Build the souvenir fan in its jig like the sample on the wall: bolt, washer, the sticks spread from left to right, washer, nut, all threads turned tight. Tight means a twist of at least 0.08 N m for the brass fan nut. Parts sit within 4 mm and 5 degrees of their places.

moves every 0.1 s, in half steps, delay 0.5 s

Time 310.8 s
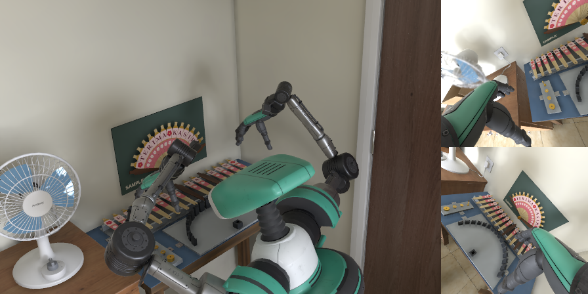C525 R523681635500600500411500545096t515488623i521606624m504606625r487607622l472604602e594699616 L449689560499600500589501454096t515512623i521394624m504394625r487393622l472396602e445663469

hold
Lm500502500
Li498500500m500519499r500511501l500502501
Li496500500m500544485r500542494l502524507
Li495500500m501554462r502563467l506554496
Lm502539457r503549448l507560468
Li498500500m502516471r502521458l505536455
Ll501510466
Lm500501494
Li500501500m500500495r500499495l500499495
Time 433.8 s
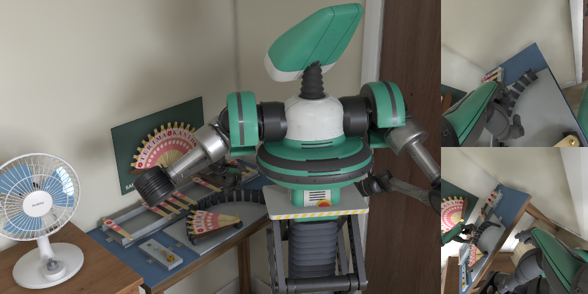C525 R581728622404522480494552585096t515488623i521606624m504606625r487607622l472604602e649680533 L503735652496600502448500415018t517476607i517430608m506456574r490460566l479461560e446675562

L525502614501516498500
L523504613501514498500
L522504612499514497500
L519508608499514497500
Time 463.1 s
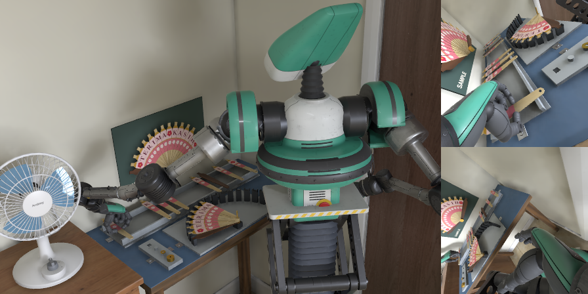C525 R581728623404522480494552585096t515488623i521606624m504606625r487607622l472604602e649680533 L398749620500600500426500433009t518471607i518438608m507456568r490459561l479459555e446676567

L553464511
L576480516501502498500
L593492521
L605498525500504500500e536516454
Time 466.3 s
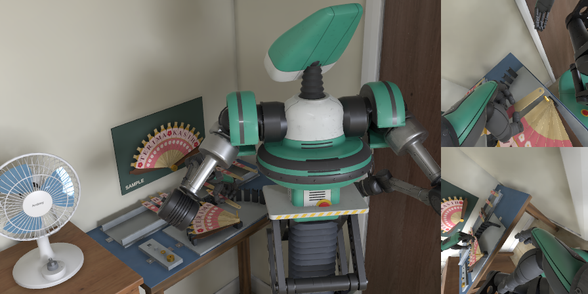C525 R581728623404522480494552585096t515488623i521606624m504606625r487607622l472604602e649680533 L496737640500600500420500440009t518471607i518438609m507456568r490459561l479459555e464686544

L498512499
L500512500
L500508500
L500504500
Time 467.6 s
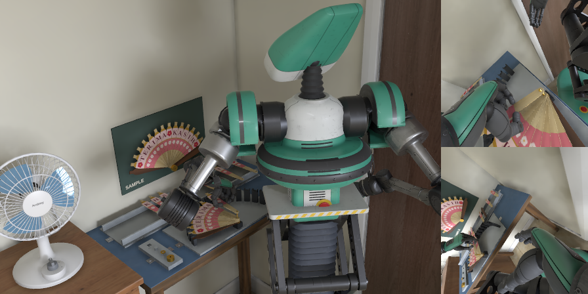C525 R581728623404522480494552585096t515488623i521606624m504606625r487607622l472604602e649680533 L494742639499600501419499442009t518471607i518438609m507456568r490459561l479459555e464685544

L500502500t500501500i500499500
Lt500502500i500498500
Lt500503500i500498500
Lt499506500i499493500m500500502r500500502l500500501
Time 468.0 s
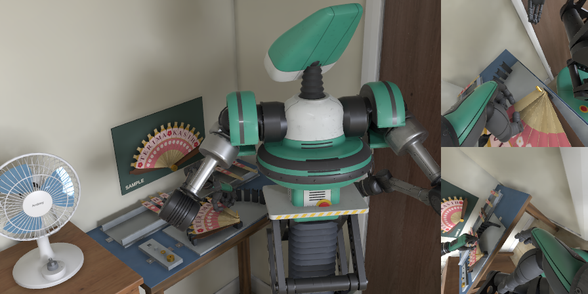C525 R581728623404522480494552585096t515488623i521606624m504606625r487607622l472604602e649680533 L494745639499600501419499442009t518471607i518438609m507456568r490459561l479459555e465686544

Lt499504500i499494499m500500504l500500502
Lm500500504r500500502
Lm500500503r500500502l500500502
Lr500500502
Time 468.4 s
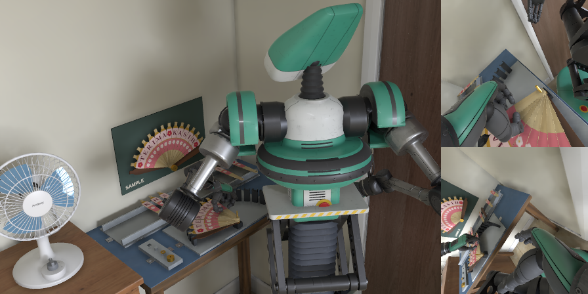C525 R581728623404522480494552585096t515488623i521606624m504606625r487607622l472604602e649680533 L494745639499600501419499442011t518473607i518436609m507456568r490459561l479459555e465686544

Lm500500501
Lr500501501l500501501
Lr500501501
hold
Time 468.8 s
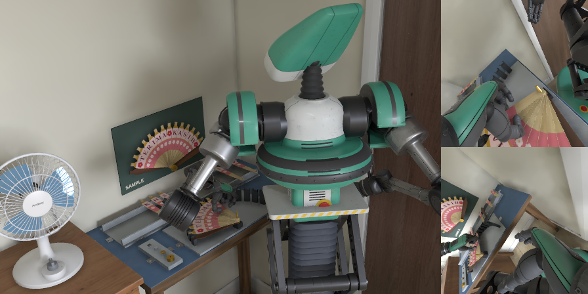C525 R581728623404522480494552585096t515488623i521606624m504606625r487607622l472604602e649680533 L494745639499600501419499442018t517477607i517430608m507457573r490459564l478460558e465686544

Ll501501501
L500500500
L500494500m500500501
L500484500
L497470501
L490462501
L472460501499498497500
L450468500499496497500
L425482500500496500500
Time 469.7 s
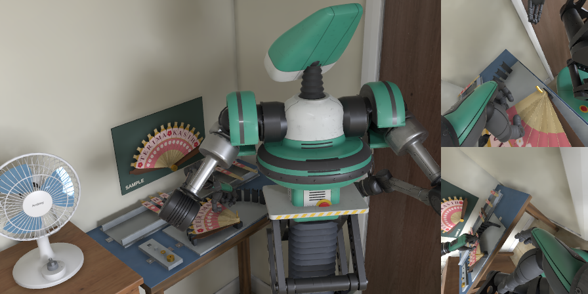C525 R581728623404522480494552585096t515488623i521606624m504606625r487607622l472604602e649680533 L494744639499600501419499442018t517477607i517430608m507457574r490460566l479461560e464686544

L406494502500494500500
L395502500498494499500
L392504503498494499500
L390504502500494500500
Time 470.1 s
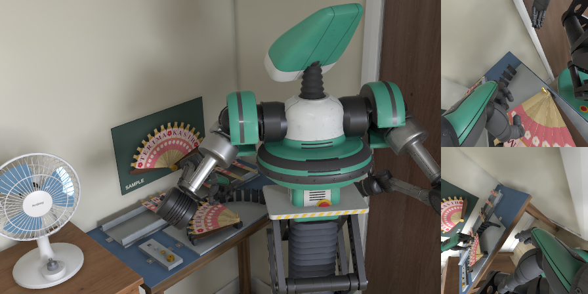C525 R582728623404522480494552585096t515488623i521606624m504606625r487607622l472604602e649680533 L489736639500600501420500441018t517477607i517430608m507457574r490460566l479461560e462683543

L390504502500494500500
L394508502499494502500
L399512507499494502500
L409522512499494502500
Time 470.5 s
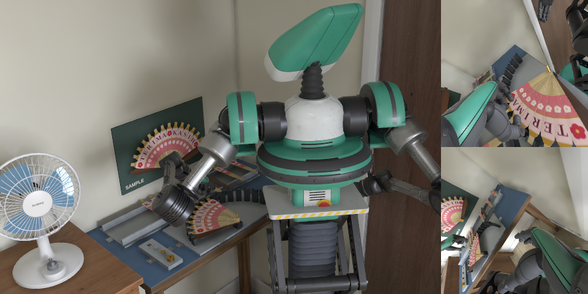C525 R581728622404522480494552585096t515488623i521606624m504606625r487607622l472604602e649680533 L465735640501600500422501437018t517477607i517430608m507457574r490460566l479461560e460682544

L423532517
L442538523
L460538528
L472530526
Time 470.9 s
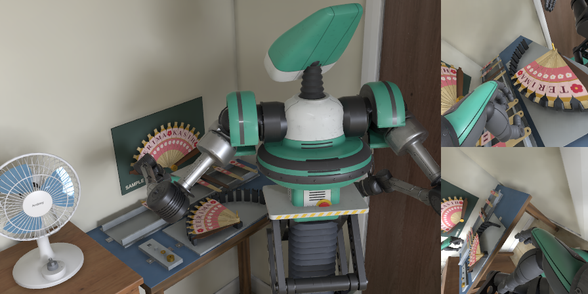C525 R581728622404522480494552585096t515488623i521606624m504606625r487607622l472604602e649680533 L444737641501600500425501434018t517477607i517430608m507457574r490460566l479461560e456681550

L482518520
L488508514
L493504508
hold
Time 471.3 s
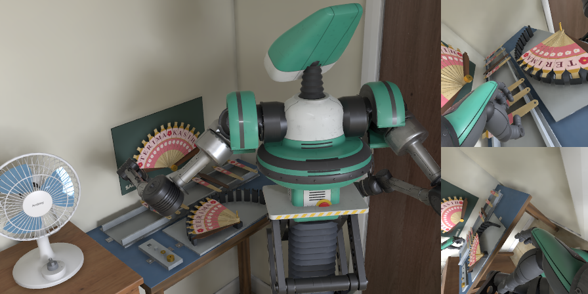C525 R581728623404522480494552585096t515488623i521606624m504606625r487607622l472604602e649680533 L433743646501600500426500433018t517477607i517430608m507457574r490460566l479461560e452682560

hold
hold
hold
L500500500
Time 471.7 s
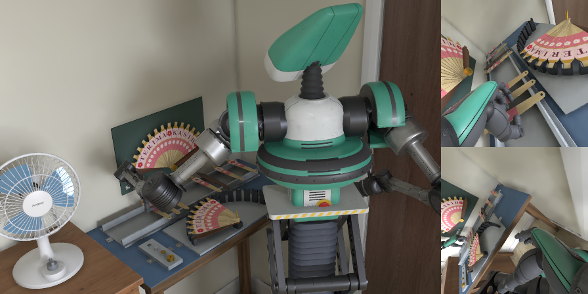C525 R581728623404522480494552585096t515488623i521606624m504606625r487607622l472604602e649680533 L430746649500600500426500433018t517477607i517430608m507457574r490460566l479461560e450682565

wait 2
L500504500
L501510503
L501516503500498500500
L502518501
L502516501
L500512500
hold
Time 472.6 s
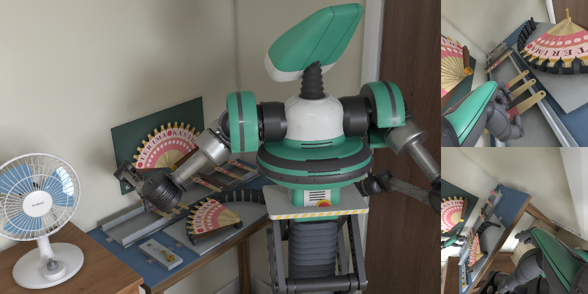C525 R581728622404522480494552585096t515488623i521606624m504606625r487607622l472604602e649680533 L430747649500600500426500433018t517477607i517430608m507457574r490460566l479461560e451682565

L500502500
Lt500497500i500503500
Lt500495500i500505500
hold
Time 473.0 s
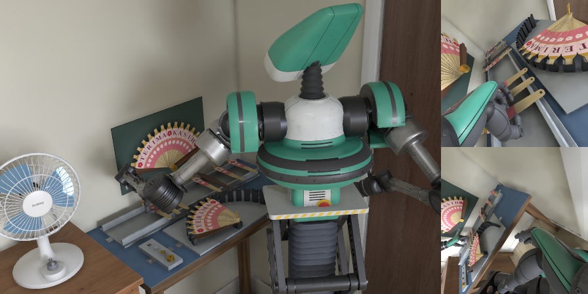C525 R581728623404522480494552585096t515488623i521606624m504606625r487607622l472604602e649680533 L430750649500600500427500432018t517477607i517430608m507457574r490460566l479461560e451683566

Li501505500
Lt501498500i501505500
Li501505500
Lt500499500i500503500
